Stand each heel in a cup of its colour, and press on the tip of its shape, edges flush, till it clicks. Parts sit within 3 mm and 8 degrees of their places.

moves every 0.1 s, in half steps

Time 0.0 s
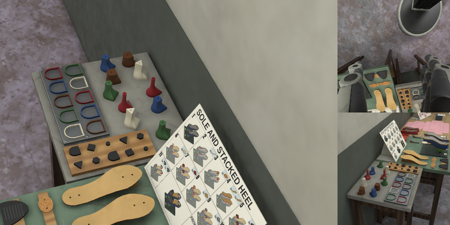C548 R376798471500600500489500599152t500408676i530590678m500590678r470590678e328649504

hold
B503500501
B513500502
B525500505
B536500507
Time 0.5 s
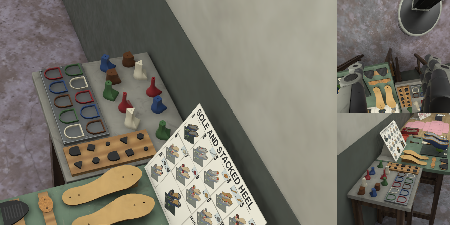C548 R384798473500600500488500599152t500408676i530590678m500590678r470590678e334649505

B546500509
B554501511
B559501512
B562501511
B562501511
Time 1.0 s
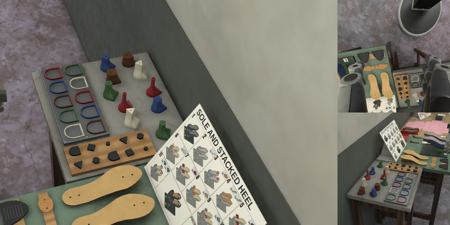C548 R419799482500600500483500599152t500408676i530590678m500590678r470590678e365649512

B560501511
B555500510
B548500508
B539500508
B528500507
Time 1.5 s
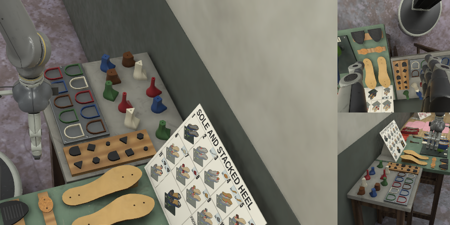C548 R446799490500600500480500598152t500408676i530590678m500590678r470590678e395649519

B516500504
hold
hold
hold
hold
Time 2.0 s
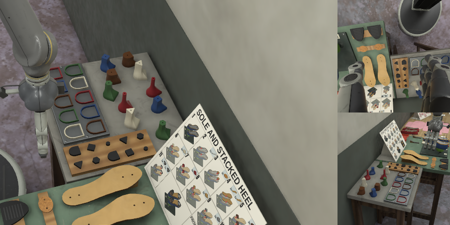C548 R450798492500600500480500598152t500408676i530590678m500590678r470590678e399649520

hold
hold
hold
R505488504500506500500t500506500i500494500m500494500r500494500
R514476514500514500500t500512500i500488500m500488500r500488500
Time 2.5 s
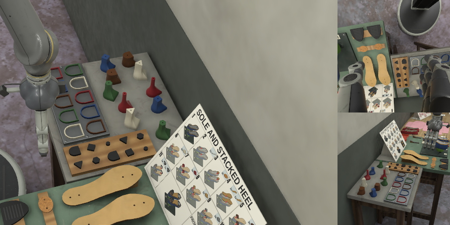C548 R451797492500600500483500599152t500411677i530587679m500587679r470587679e399649521

R536480535502520501500
R556492556502522501500t500510499i500490499m500490499r500490499
R569506565502520501500t500508499i500490499m500490499r500490499
R572516568502520501500t500507500i500489500m500489500r500489500
R572524570503520499500t500506500i500488500m500488500r500488500
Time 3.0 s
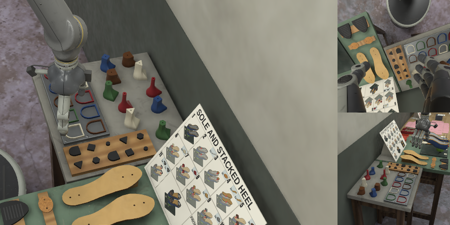C548 R467797509499600502503498600121t500425676i530569678m500569678r470569678e407651529

R570530570501520498500t500507500i500487500m500487500r500487500
R570532568501522498500t500507500i500488500m500488500r500488500
R571532566501522498500t500508499i500488500m500488500r500488500
R569534565501520498500t500509499i500488500m500488500r500488500
R569536567503520499500t500510499i500488500m500488500r500488500
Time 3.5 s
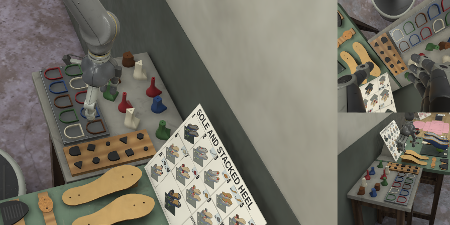C548 R487807528500600503524497597093t500435676i530551678m500551678r470551678e422661538

R567538566503520499500t500510500i500488500m500488500r500488500
R567540564501520496500t500511500i500488500m500488500r500488500
R567542564501520496500t500511500i500488500m500488500r500488500
R567542564501520498500t500511500i500488500m500488500r500488500
R567542564501522498500t500512500i500488500m500488500r500488500e539560549
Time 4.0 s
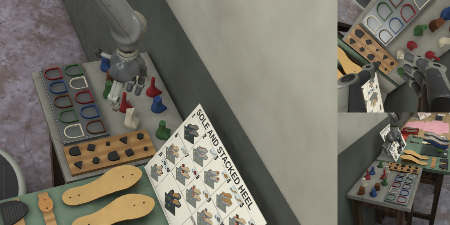C548 R504817544501600504541496591064t500448676i530536678m500536678r470536678e435676549

R567544564501522496500t500512500i500495500m500495500r500495500e536562546
R565544566501520496500t500512500i500495500m500495500r500495500e534566545
R564546561501520496500t500512500
R564548561501520496500t500512500
R563550560501522496500t500502500
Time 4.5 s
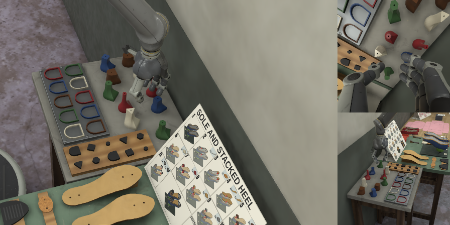C548 R524831564503600504561495579039t500466676i530527678m500527678r470527678e445697562

R556548554501522496500t500507498i500495499m500495499r500495499
R547544544501520496500t500502500i500499500m500499500r500499500
R530534527501516498500t500508498i500497499m500497499r500497499
R516524515501510498500t500501501i500502501m500502501r500502501
R507510503501506496500t500502500i500499500m500499500r500499500
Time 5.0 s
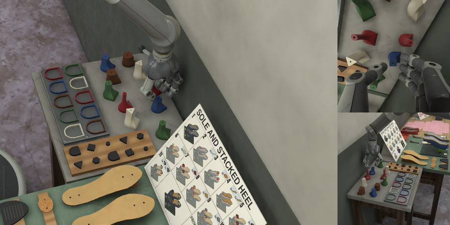C548 R533841573504600504572494569032t500470675i530525678m500525678r470525678e448716568

Rt500506498i500497499m500497499r500497499
Rt500501501i500501500m500501500r500501500
Rt500500501
hold
hold
R496508499
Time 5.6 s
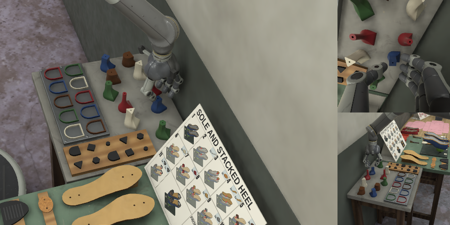C548 R533841572506600505573493568032t500471676i530526678m500526678r470526678e448716568

R494516498r500501500
R496526499
R498530499
R500526500
R500518500
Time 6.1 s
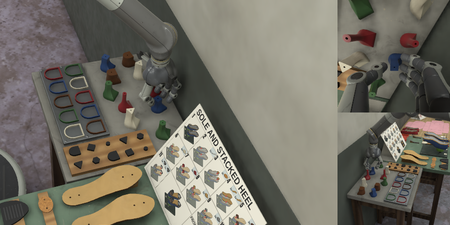C548 R532847572505600505573493568032t500471676i530526678m500526678r470527678e448721568

R500510500
hold
hold
hold
Rt500505500i500495500m500495500r500492500
Rr500490500
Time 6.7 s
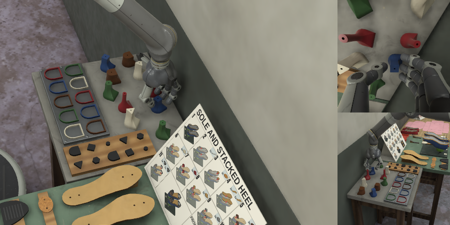C548 R533849572506600505573493568029t500473676i530525678m500525678r470524678e449722568

Rt500505500r500495500
Rt500505500i500495500m500495500r500495500
Rt500505500i500495500m500495500
Rt500505500m500495500
Rt500507498i500498499m500497499r500497499
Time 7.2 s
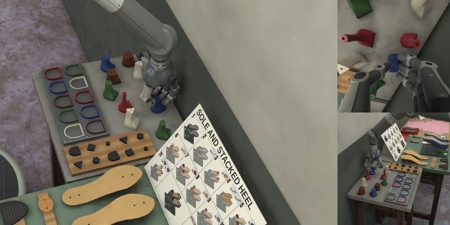C548 R533849572506600505573493568020t500478676i530518678m500520679r470517678e449722568

Rt500514494i500495498m500493497r500494498
R500500500t500516493i500495497m500491496r500493497
R500496500t500512495m500491497r500496498
R498482499499502502500i500497499m500487496r500496499
R496462499499506502500t500508497m500485496r500498500
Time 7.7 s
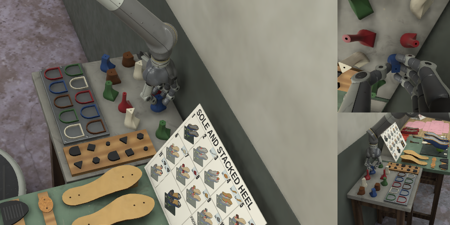C548 R532846572505600505573493568018t500483674i530513675m500524679r470511675e448720568

R482440497500508500500
R457424490500510500500
R434424483500512500500t500507498i500500501
R415438480500514500500t500506498m500487496r500501500
R405458479499514502500i500501501m500488497
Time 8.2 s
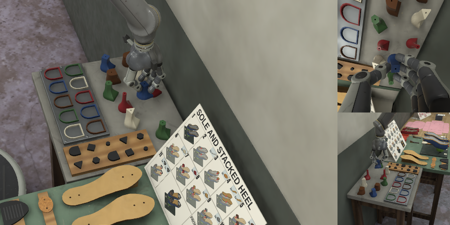C548 R516828568507600504581492559018t500482675i530512676m500523679r470510676e442692568

R400472477501514503500t500505499m500490497r500502501
R396486475501514503500i500502501
R395500473499514504500t500504499r500502501e469446497
R396514475499514504500e476462495
R399526478499512502500t500504499m500491497e487476484
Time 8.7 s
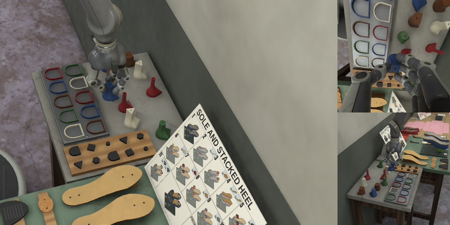C548 R487828562507600503588492547018t500481676i530514677m500523679r470512677e433674565

R412540479499512502500t500503499i500501500e499494480
R430554482501514503500t500502499e512518479
R455556489501512503500t500502499m500492498r500501501
R481542495499508502500i500501500
R494522498500506500500t500504499m500491497
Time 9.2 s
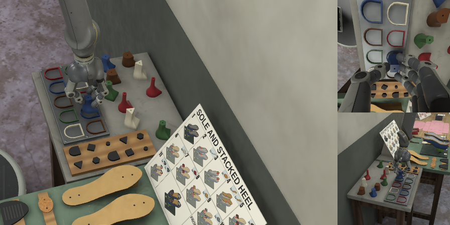C548 R474840558506600503592494539019t500479676i530515677m500521679r470513677e436677561

R498508499
hold
Rm500492498
hold
hold
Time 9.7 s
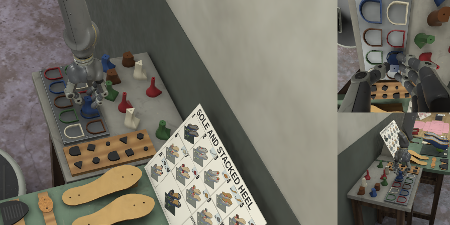C548 R474841558506600503592493537019t500479676i530515677m500521679r470513678e436678560

R498504499
R498510499
R498516499500498500500m500494498
R498518499t500504499
R500514500
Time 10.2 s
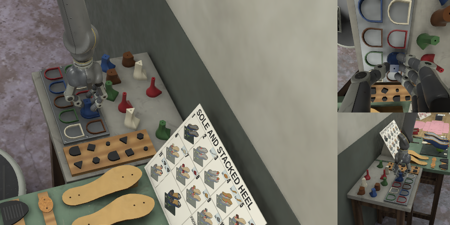C548 R473844558506600503592493538019t500479676i530515677m500521679r470513678e438681559

R500510500
R500506500
Rr500501500
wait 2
Rt500502499m500497499
R500500500t500501500m500500501r500499500
R500498500t500498500i500502500m500501500r500501500
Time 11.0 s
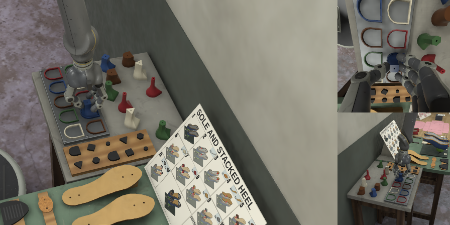C548 R473845558506600503592493538020t500478676i530515677m500522679r470514678e439682559

R500496500t500497500i500503500m500503500r500503500
R500480500t500495500i500505500m500504499r500505500
R504464501t500492499i500508500m500507499r500511500
R524454509500498500500t500494499i500508500m500504499
R549454519500496500500t500497500i500506501m500502500
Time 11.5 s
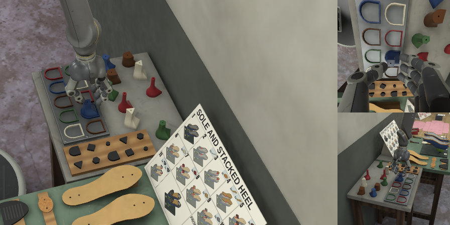C548 R477837559507600503592493539033t500471676i530524677m500527678r470524678e436677561

R577470529500494500500t500499500r500504501
R591490537500492500500i500502501m500499500
R593502538500492500500
R584506532500492500500
R562506524501492498500
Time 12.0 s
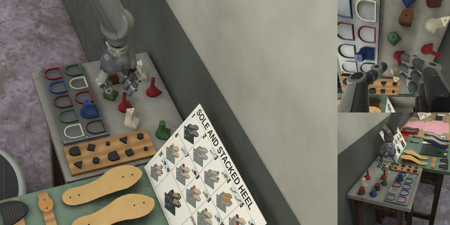C548 R500835569506600503589493546033t500471676i530526678m500527678r470526678e439684570

R537506514
R517502506
R504500501
hold
hold
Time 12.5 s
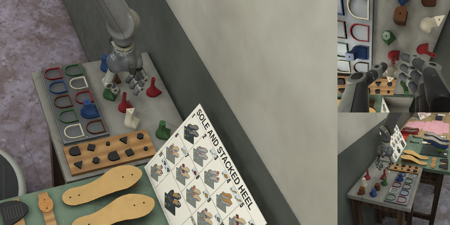C548 R504836570507600504588492547033t500471676i530526678m500527678r470526678e440687571

hold
R500518500t500505500i500496500m500495500r500496500
R498536499t500506498i500497499m500497499r500497499
R498538499t500504500i500497500m500497500r500496500
R500526500t500506498i500497499m500497499r500496499
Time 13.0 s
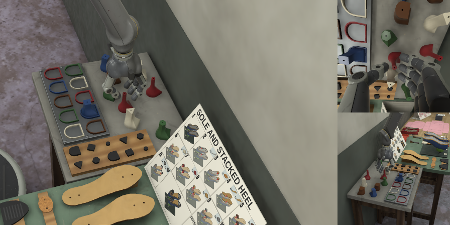C548 R504842570507600504588492547025t500475675i530523678m500524678r470523678e442692570

R500512500t500511496i500494498m500494498r500493498
Rt500502500i500499500m500499500r500499500
Rt500497502
R500500500r500503501
Rt500501502i500498501m500498501r500497501
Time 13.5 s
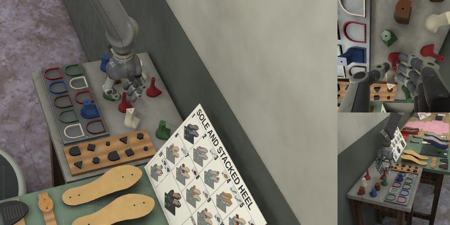C548 R504843570507600504588492547022t500477676i530521678m500522678r470521678e442693570

Rt500504500i500496500m500496500r500496500
Rt500505500i500496500r500495500
Rt500506500i500495500m500495500r500494500
Ri500496500m500495500
Ri500496500
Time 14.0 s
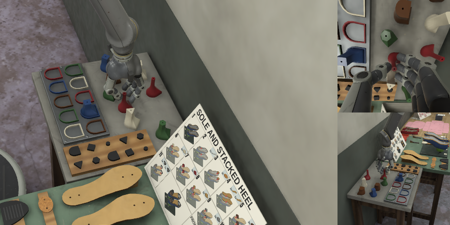C548 R504843570507600504588492547012t500482676i530516678m500517678r470515678e442693570

Rt500504498i500499499m500498499r500499499
Rt500510495i500497498m500495497r500496497
Rt500514493i500495498m500493497r500494497
R500498500t500511495i500497499r500496498
R500490500t500511495i500496499m500490496r500496499
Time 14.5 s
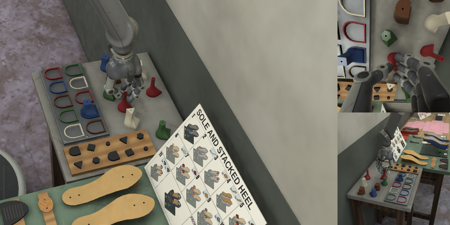C548 R504843570507600504588492547009t500487674i530511676m500519678r470509676e442693570

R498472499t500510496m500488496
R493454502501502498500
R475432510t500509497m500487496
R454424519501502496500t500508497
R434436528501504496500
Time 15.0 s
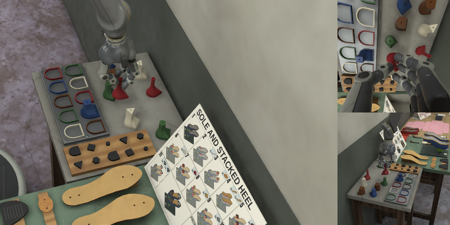C548 R498829572510599505588489545009t500487674i530509675m500519679r470507675e436678571

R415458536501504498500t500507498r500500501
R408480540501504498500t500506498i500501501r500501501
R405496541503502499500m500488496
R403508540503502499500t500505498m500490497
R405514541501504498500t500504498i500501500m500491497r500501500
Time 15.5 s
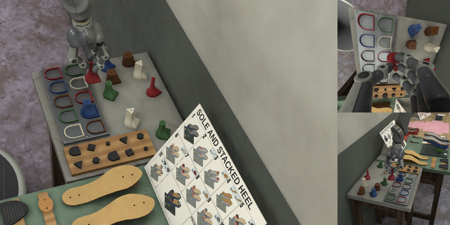C548 R470824584513599506590486542009t500487675i530510676m500519679r470508676e425664574

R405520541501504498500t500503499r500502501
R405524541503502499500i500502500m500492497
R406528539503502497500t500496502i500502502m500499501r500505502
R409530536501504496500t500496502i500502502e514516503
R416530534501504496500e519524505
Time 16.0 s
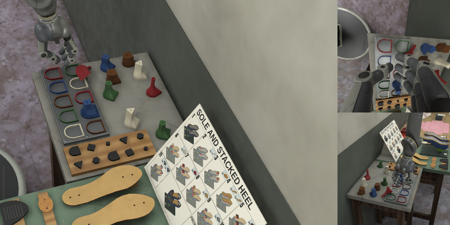C548 R445831595517598507590482539003t500486676i530513678m500513678r470512678e425665577

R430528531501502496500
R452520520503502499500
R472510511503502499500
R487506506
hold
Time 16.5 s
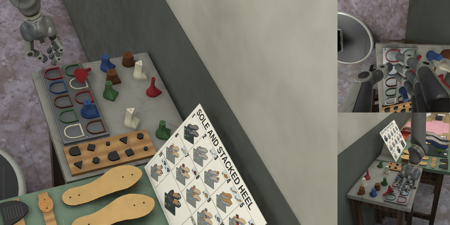C548 R435835599519598508591480537004t500486676i530513678m500513678r470513678e429670579

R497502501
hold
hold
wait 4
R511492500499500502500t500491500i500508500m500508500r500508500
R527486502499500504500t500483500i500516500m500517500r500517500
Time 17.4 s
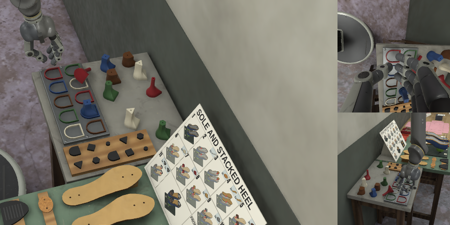C548 R436835599518598508591480537006t500484676i530514678m500513678r470514678e428669579

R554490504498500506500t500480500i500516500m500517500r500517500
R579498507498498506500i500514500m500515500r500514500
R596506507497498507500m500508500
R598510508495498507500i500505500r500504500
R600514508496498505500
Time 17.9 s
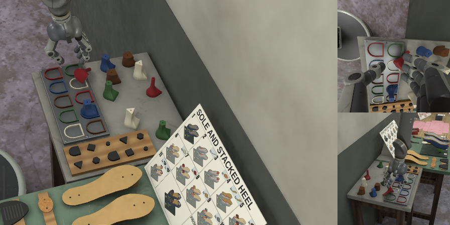C548 R457835600512599505591487539044t500465676i530532678m500533678r470532678e426671588

R600516508498500506500
R599520506498500506500
R597522505497498503500
R585522507497498503500
R571522506499500504500
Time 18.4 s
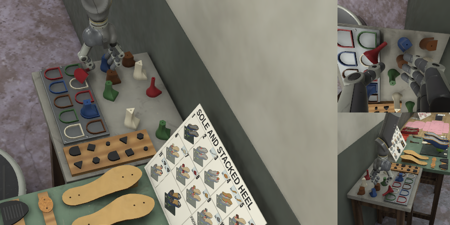C548 R481840602507600503591493540045t500465676i530533678m500533678r470533678e431685597

R546518503499500504500e511542515
R526514499
R510508502
R503502499
hold
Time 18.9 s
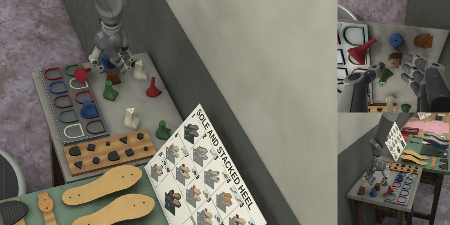C548 R490844603504600502591496540045t500465676i530533678m500533678r470533678e433692599

hold
hold
R500508500
R499518497500498500500
R499528497
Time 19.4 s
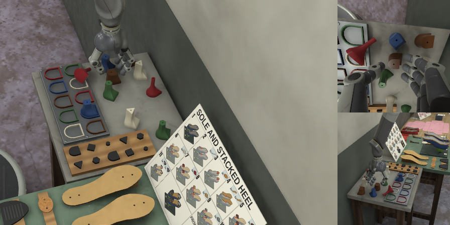C548 R490846603504600502591495541045t500465676i530533678m500533678r470533678e434694599

R501530498500500500500
R500524500
R500514500
R500508500
hold
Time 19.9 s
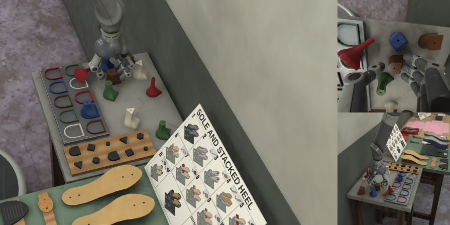C548 R490852602504600502591496541045t500465676i530533678m500533678r470533678e435698599

hold
hold
Rt500509500i500491500m500492500r500492500
Rt500503500i500498500m500499500r500499500
Rt500510498i500495499m500496499r500495499
Rt500505500i500495500m500495500r500495500
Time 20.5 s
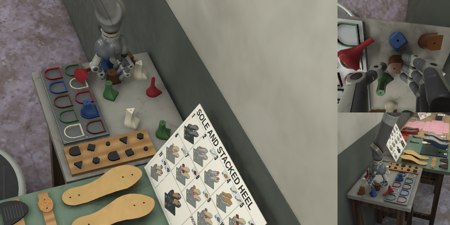C548 R490852602504600502591495541037t500469676i530529678m500530678r470530678e435698599

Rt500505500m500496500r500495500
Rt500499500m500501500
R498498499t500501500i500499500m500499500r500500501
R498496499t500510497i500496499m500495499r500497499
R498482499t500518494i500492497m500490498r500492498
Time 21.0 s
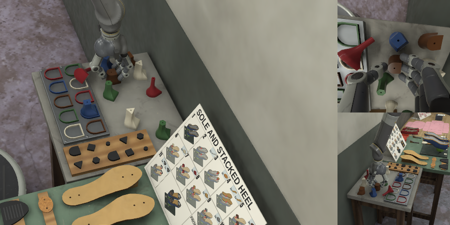C548 R490852602504600502591495541034t500472676i530524678m500529678r470525678e435698599

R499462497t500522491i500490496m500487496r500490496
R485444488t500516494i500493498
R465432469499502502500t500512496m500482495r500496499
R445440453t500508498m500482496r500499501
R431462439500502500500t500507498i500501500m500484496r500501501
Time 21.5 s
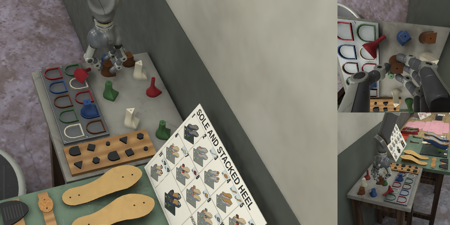C548 R483837596504600502591495540029t500480674i530515675m500532679r470516675e430682595

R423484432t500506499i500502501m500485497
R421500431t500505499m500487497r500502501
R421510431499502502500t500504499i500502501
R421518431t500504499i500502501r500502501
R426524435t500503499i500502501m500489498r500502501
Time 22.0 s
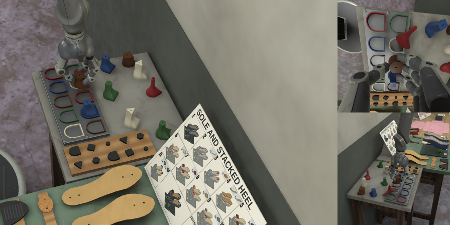C548 R461837577505600502592495539030t500478675i530517676m500531679r470518677e431673577

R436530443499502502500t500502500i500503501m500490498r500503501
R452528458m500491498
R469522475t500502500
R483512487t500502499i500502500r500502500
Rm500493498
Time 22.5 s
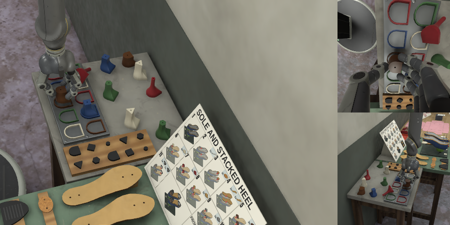C548 R450843567504600501592496538031t500475676i530520677m500529679r470520677e435676564

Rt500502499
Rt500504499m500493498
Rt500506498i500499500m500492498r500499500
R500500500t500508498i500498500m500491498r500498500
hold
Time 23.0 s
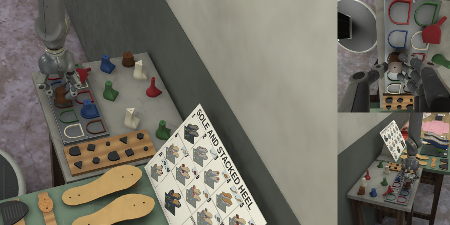C548 R450844567504600501592496538030t500475676i530520677m500528679r470521677e435676564

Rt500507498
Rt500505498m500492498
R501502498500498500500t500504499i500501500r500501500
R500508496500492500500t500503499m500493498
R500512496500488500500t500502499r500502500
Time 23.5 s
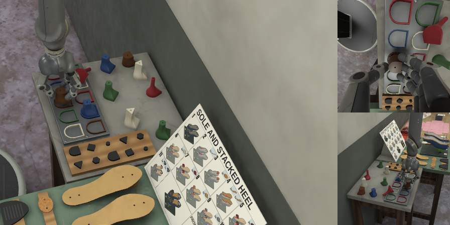C548 R450845567504600501591496540030t500475676i530519677m500529679r470520677e436677563

R501516498i500501500
R500516500t500503499m500492498
R498512499t500506499m500492498r500499500
R500506500501500498500t500508498i500499500m500491498r500498500
Ri500498500
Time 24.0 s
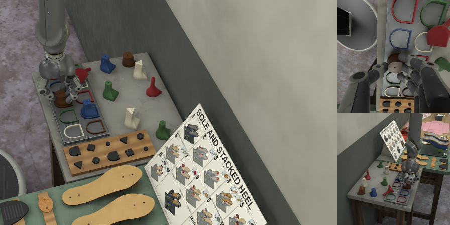C548 R450848567504600502590496543030t500475676i530520677m500528679r470521677e438680562

R500502500t500507498
Rt500506498m500492498
Rt500505499i500501500r500501500
Rt500502499i500501500m500496499
Rt500500501m500499500r500501500
R500500500t500498500i500501500m500501500r500501500
R500498500t500497500i500503500m500503500r500503500
